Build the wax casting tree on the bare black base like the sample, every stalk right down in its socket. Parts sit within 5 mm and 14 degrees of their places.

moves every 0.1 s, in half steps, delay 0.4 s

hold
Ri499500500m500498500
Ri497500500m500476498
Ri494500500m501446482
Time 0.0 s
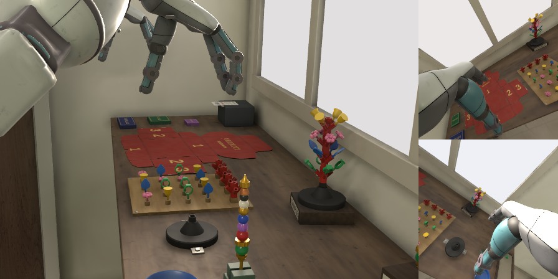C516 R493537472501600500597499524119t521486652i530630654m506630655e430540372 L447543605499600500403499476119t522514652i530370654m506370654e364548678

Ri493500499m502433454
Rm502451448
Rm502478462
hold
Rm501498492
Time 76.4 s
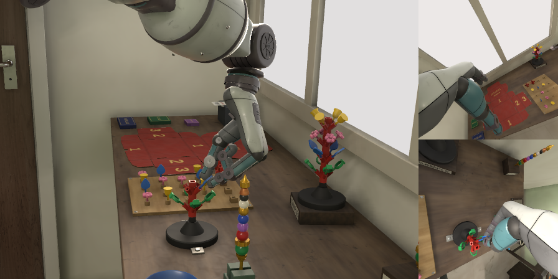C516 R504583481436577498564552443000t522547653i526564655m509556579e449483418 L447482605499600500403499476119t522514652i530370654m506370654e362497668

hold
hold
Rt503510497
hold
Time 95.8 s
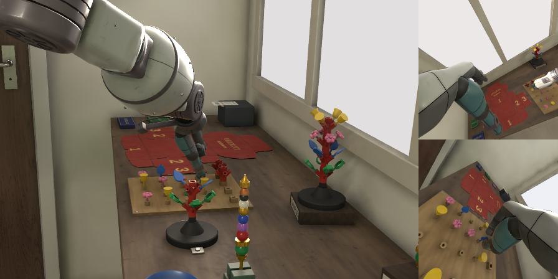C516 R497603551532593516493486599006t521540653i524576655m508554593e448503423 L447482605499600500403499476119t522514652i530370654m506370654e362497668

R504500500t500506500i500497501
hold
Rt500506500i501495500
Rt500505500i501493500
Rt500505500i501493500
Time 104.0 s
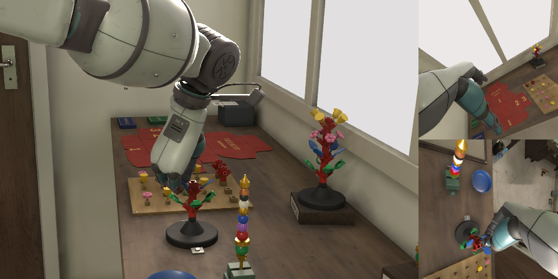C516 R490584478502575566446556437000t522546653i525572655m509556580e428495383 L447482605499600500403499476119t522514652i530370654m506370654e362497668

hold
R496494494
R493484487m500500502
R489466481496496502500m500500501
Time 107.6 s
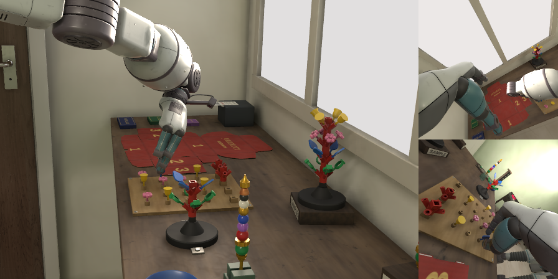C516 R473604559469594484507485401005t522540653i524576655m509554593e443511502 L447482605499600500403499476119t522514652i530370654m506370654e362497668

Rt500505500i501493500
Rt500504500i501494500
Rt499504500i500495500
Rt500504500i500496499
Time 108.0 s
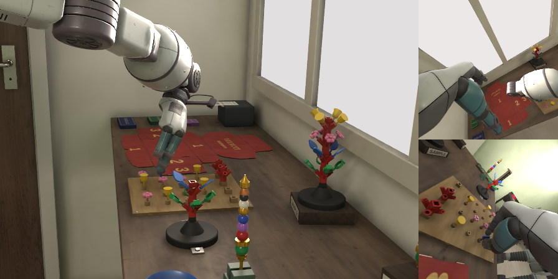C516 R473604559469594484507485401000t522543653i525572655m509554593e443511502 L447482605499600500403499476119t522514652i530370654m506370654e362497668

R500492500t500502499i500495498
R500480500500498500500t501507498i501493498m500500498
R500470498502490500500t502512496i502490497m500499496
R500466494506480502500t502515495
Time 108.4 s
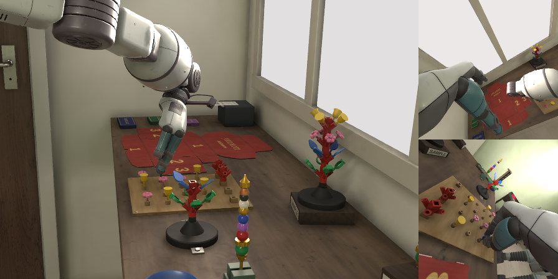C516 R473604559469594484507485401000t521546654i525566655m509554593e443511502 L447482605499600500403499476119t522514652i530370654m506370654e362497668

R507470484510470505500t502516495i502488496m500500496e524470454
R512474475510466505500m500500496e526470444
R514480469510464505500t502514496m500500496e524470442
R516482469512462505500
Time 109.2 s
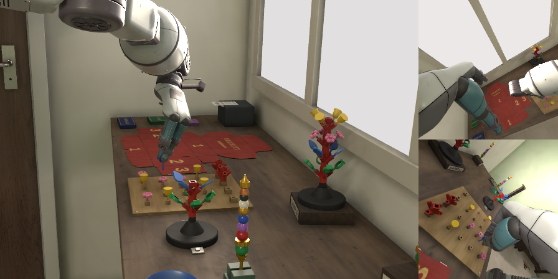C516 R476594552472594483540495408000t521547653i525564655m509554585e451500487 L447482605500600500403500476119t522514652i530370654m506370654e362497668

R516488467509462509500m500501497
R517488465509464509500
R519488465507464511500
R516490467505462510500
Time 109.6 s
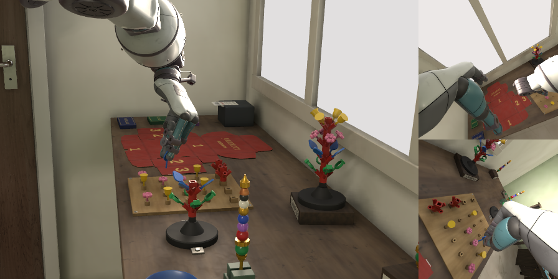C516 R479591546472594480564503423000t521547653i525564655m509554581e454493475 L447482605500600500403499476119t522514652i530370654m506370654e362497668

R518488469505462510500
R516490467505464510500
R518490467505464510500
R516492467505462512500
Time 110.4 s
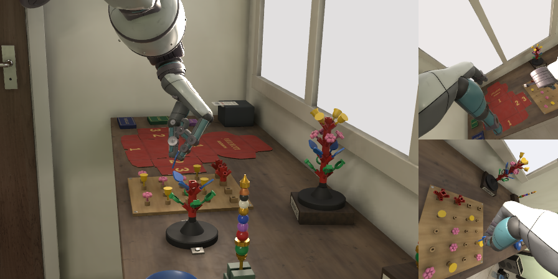C516 R487586531471591471593520468000t521547653i525564655m509555579e455483452 L447482605500600500403499476119t522514652i530370654m506370654e362497668

R514492467499464512500
R516490467499462512500
R516490469499462512500
R516492469497462512500
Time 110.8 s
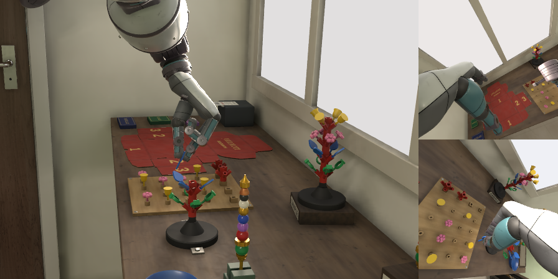C516 R490584524472589463596528495000t521547653i525564655m509555579e455480443 L447482605500600500403499476119t522514652i530370654m506370654e362497668

R514492467495464512500
R514492467495464510500e494484473
R516492467495462510500t503515495i502489496m500501500e494482473
R516492469495462510500
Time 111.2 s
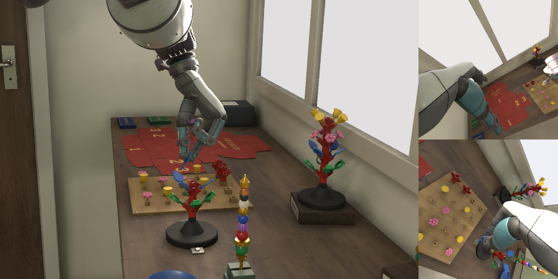C516 R494582517476585454591536520000t521547653i525564655m509555579e453478435 L447482605500600500403499476119t522514652i530370654m506370654e362497668

R512494469493462510500
R513492467493464510500
R513492467491464509500
R514492469491464507500
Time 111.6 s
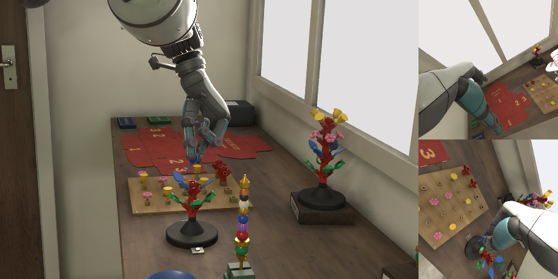C516 R497581510484582445579544542000t521546654i526563655m509556579e452475430 L447482605499600500403499476119t522514652i530370654m506370654e362497668

R512494473492468505500
R508498477494476506500
R501504480496484504500
R499506484498490502500
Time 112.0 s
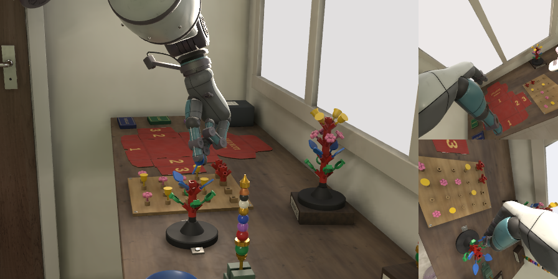C516 R500579503495578437563551559000t521546654i526563655m509556579e451473425 L447482605500600500403499476119t522514652i530370654m506370654e362497668

R499506492
Ri501491497
hold
hold
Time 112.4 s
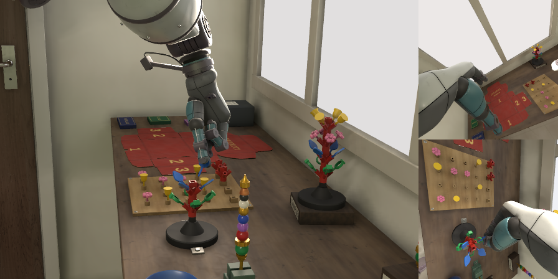C516 R502579498502575434553555565000t521546654i526563655m509556579e450473422 L447482605499600500403499476119t522514652i530370654m506370654e362497668

R498500500
R496502500502498498500
R496504498504498498500
R496508496
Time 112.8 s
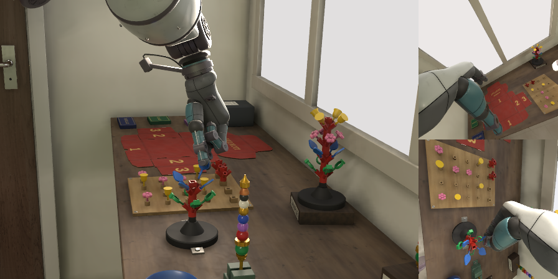C516 R502579498503575434553555565000t521546654i526563655m509556579e450473422 L447482605499600500403499476119t522514652i530370654m506370654e362497668

R498508494t504516495
R498506496
R498504496
R496504496
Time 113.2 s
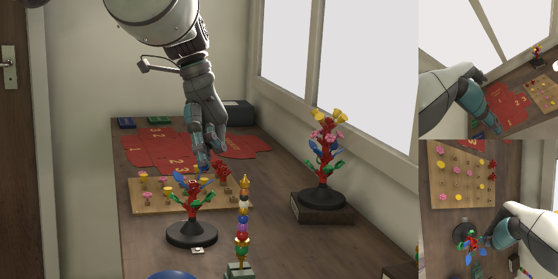C516 R501580498504576436553553566000t521546654i526563655m509556579e449473420 L447482605500600500403499476119t522514652i530370654m506370654e362497668

R496506496
R498506496
R498508496
R498510496
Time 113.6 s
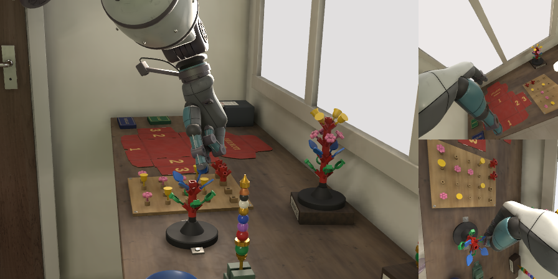C516 R500581497504576436553553566000t522546654i526563655m509556579e449474419 L447482605499600500403499476119t522514652i530370654m506370654e362497668

R498508496500502500500
R502504494500508498500
R504500496500512498500
hold
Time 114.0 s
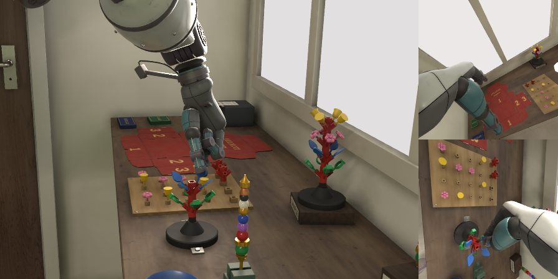C516 R500583496504576436553553566000t522546654i526564655m509556579e449475419 L447482605499600500403499476119t522514652i530370654m506370654e362497668

hold
hold
hold
hold
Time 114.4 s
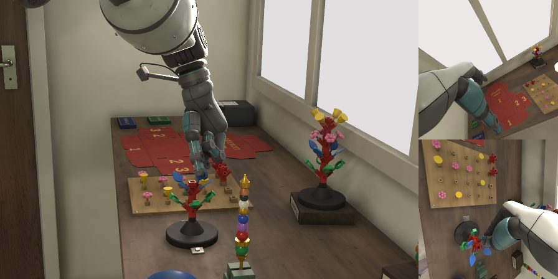C516 R500584495500576435557553563000t522546654i526564655m509556579e449475419 L447482605500600500403499476119t522514652i530370654m506370654e362497668

hold
Rt502510497i500494498
Rt500502500i500499500
Rt500499500i500501500
hold
Rt501500499i500501500
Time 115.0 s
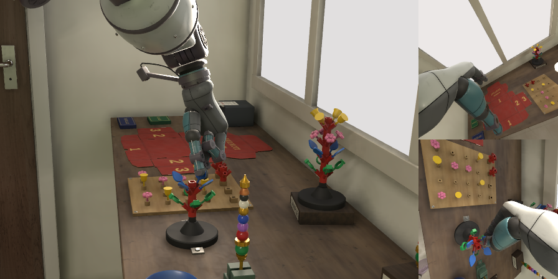C516 R500584495501576435557553563000t522546654i525564655m509556579e449475419 L447482605499600500403499476119t522514652i530370654m506370654e362497668

Rt501500500i500503501
Rt501498500i499507502
Rt500494499i498514501m500499506
Rt500491499i497518500m500498509
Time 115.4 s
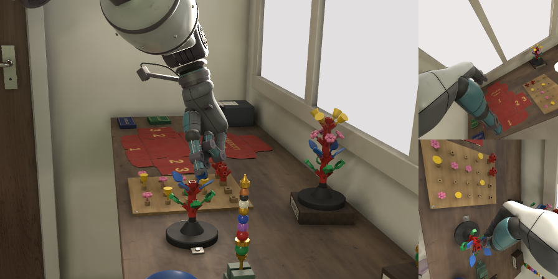C516 R500584496501576435557553563000t521543654i526563654m509556579e449475419 L447482605499600500403499476119t522514652i530370654m506370654e362497668

Rt500490499i498513499m500498509
Ri499507499m500500507
Rt500498500m500501505
R502496502m500500503
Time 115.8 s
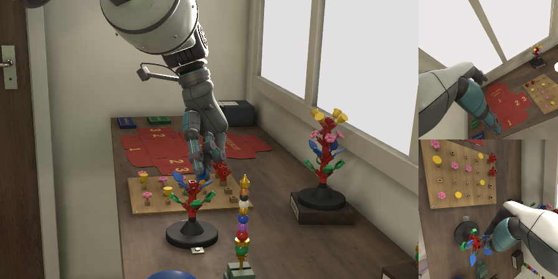C516 R500584495501576435557553563006t521538653i524574656m509554584e449475419 L447482605499600500403499476119t522514652i530370654m506370654e362497668

R506490506t500502500m500500502
R509484517502500500500t500503500
R512480531506500496500i500499500
R512482549511500493500e505492518
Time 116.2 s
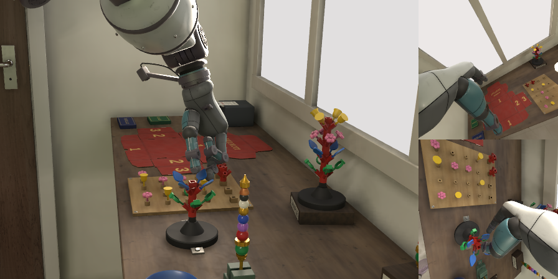C516 R500583496500576435557553563015t521532653i523581655m509554592e449475419 L447482605499600500403499476119t522514652i530370654m506370654e362497668

R513490567517498489500e506498525
R514502581521498486500
R513512589525498484500
R513516593527498484500
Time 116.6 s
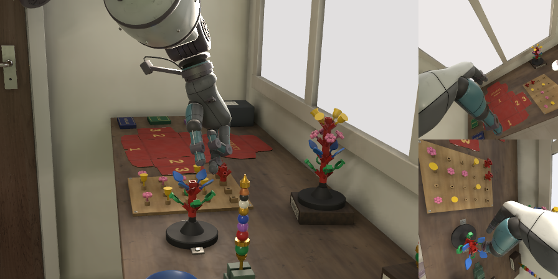C516 R503580502502579439558549565012t522535653i523581655m509554592e450474422 L447482605499600500403499476119t522514652i530370654m506370654e362497668

R513518593527498482500
R513520593527498482500
R511524593527496482500
R511526589527496482500
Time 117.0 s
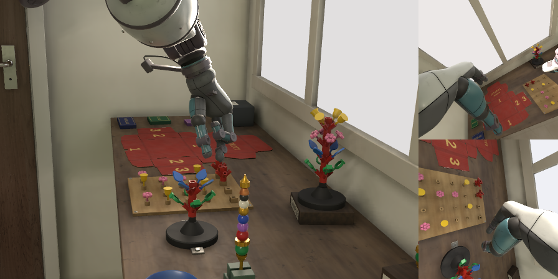C516 R506581521511587453561531573012t522535653i523581655m509554592e451478428 L447482605499600500403499476119t522514652i530370654m506370654e362497668

R510532587527496482500
R510538577525498484500
R507544561523498486500
R505546540519498489500
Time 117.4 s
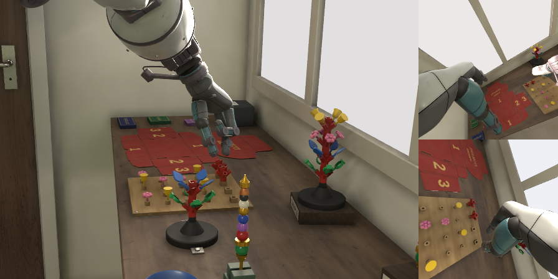C516 R509586541523593470562510578012t522535653i523581655m509554592e453486434 L447482605499600500403499476119t522514652i530370654m506370654e362497668

R503548518
R500542506
R500532500
R500520500
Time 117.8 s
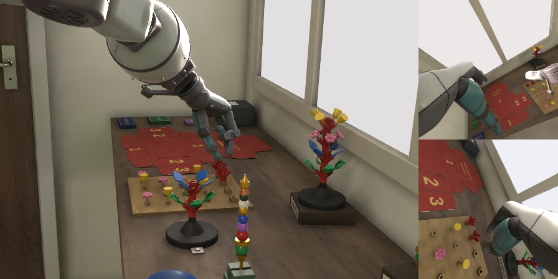C516 R511594555531594485562492578012t522535653i523581655m509554592e453499439 L447482605499600500403499476119t522514652i530370654m506370654e362497668

R500510500
hold
hold
hold
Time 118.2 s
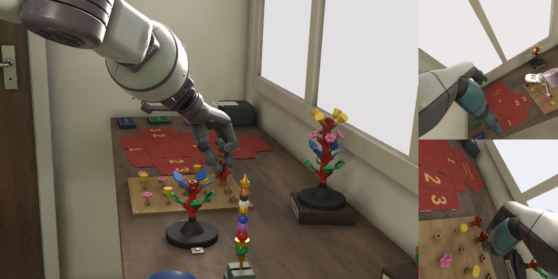C516 R511601555532594486561490578012t522535653i523581655m509554592e452504440 L447482605500600500403499476119t522514652i530370654m506370654e362497668

Rt500501500i500497500
Rt500503500i501495500
hold
Rt500504500i501495500
Ri500495500
Rt499503500i500495500
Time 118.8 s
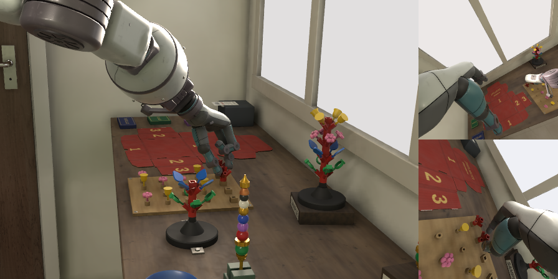C516 R511601556532594486561490579011t522536653i523579655m509554592e452504440 L447482605499600500403499476119t522514652i530370654m506370654e362497668

Rt499503500i500495500
Rt500504500i500500499
Rt500504500i500501500
Rt501502499i501495499
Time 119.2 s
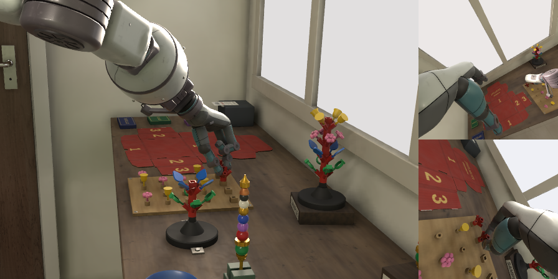C516 R511601556532594486561490579004t522540653i524573655m509554592e452504440 L447482605499600500403499476119t522514652i530370654m506370654e362497668

Rt501505498i502489497m500500497
Rt501509497i502485495m500499496
R500498500t501511497i502487496
R498488498m500500496
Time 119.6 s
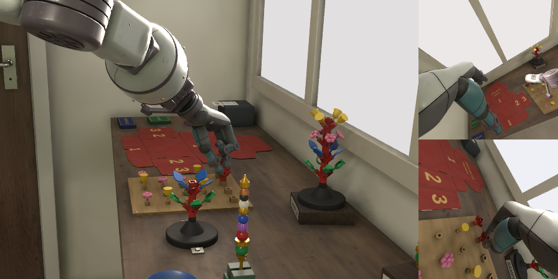C516 R511601555532594486561490579001t521542653i524574655m509554592e452504440 L447482605499600500403499476119t522514652i530370654m506370654e362497668

R498474496500504500500m500500496
R497458492500512500500m500500496
R493454481500522500500m500500496
R493456465500530500500
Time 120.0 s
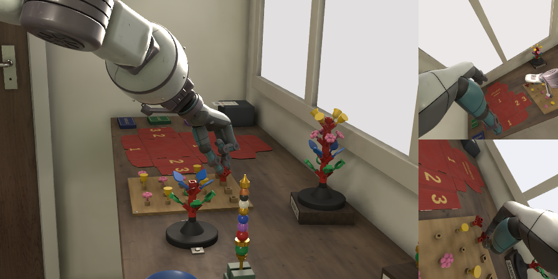C516 R511601556532594486561490579000t522542653i524571655m509553589e452504440 L447482605499600500403499476119t522514652i530370654m506370654e362497668

R490462451500536500500m500500496
R488466445500538500500
R488468443498540500500
R488470441498540500500m500501498
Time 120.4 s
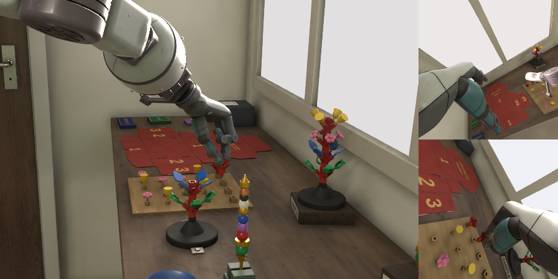C516 R510593553531594483569490571000t521542653i524570655m509554583e452501437 L447482605500600500403499476119t522514652i530370654m506370654e362497668

R486470441498538500500
R486472441498538500500
R487472439498540500500
R489472439498540500500
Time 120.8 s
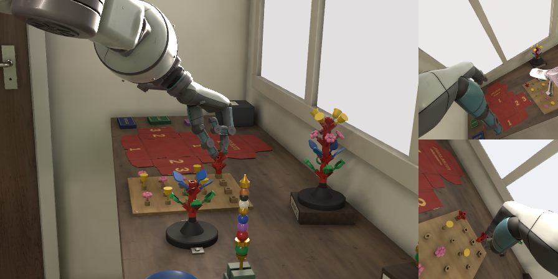C516 R508586540525594476586489550000t521542653i524570655m509554580e451499431 L447482605499600500403499476119t522514652i530370654m506370654e362497668

R489472439498540502500
R489474439498538502500
R487474439498538500500
R489474437498540500500
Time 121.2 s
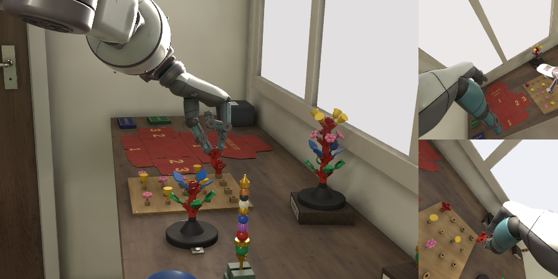C516 R504580528518594471596489524000t521542653i524570655m509555579e450497426 L447482605499600500403499476119t522514652i530370654m506370654e362497668

R489474437498540500500
R489476437498540502500e499472486
R487478437498538502500e503448492
R489476437498538500500e502434494
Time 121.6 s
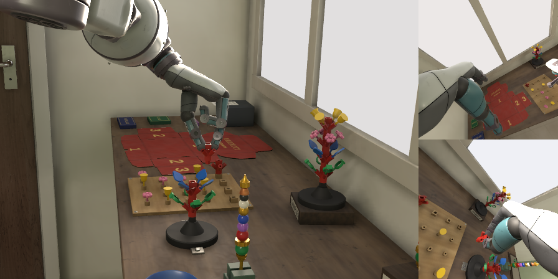C516 R501574515509594467599489497000t521542653i524570655m509555579e449496422 L447482605499600500403499476119t522514652i530370654m506370654e362497668

R489478437498540500500e500434494
R489480437498538502500e498436494
R490488443498534502500e498448496
R493504459500530502500e500472502
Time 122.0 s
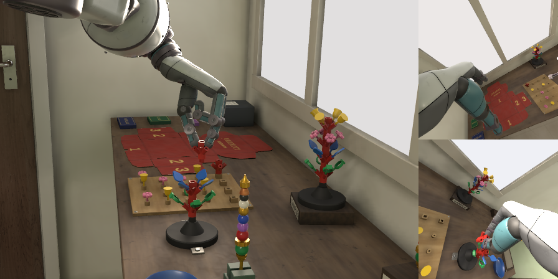C516 R498569501500594466595489470000t521542653i524570655m509555579e449488419 L447482605499600500403499476119t522514652i530370654m506370654e362497668

R498518476500522502500e503486510
R501522490498514502500e507490519
R502518498e507492519
R502508502500502500500e503494510
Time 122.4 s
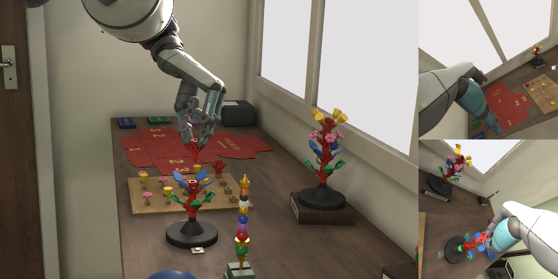C516 R496566489491594467584489447000t521542653i524570655m509555579e448478417 L447482605499600500403499476119t522514652i530370654m506370654e362497668

hold
hold
hold
hold
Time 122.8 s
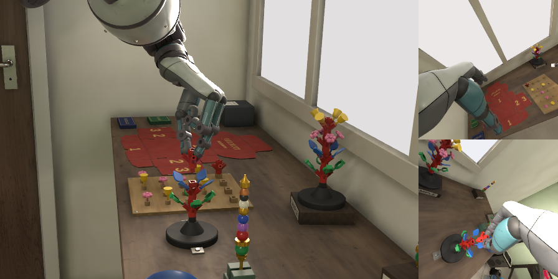C516 R495570487487594468579490440000t521542653i524570655m509555579e449476420 L447482605499600500403499476119t522514652i530370654m506370654e362497668

hold
R500504500
R498506500500498500500
R498508500500496500500
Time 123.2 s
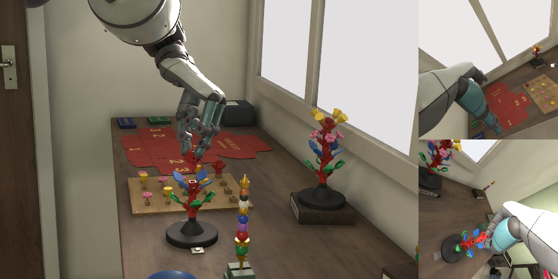C516 R495570487488594468579490440000t521542653i524570655m509555579e449476420 L447482605500600500403499476119t522514652i530370654m506370654e362497668

R500508500
R500508500500496498500
R500508500
R500508500500498500500
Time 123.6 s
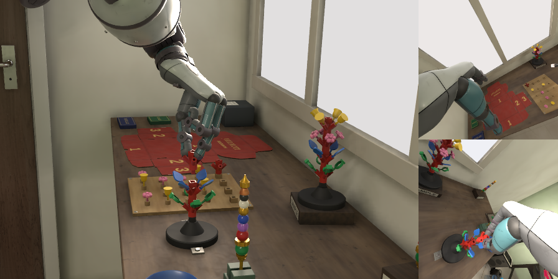C516 R495571487488594468580490440000t521542653i524570655m509555579e449476420 L447482605499600500403499476119t522514652i530370654m506370654e362497668

R500510500
R500510500
R500508500
R500506500
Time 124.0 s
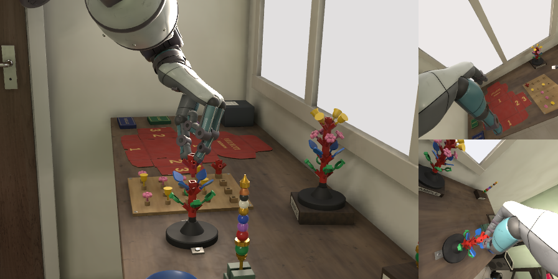C516 R495573487489594468581489442000t521542653i524570655m509555579e449477420 L447482605499600500403499476119t522514652i530370654m506370654e362497668

R500506500
R500508500
R500508500
R500510500
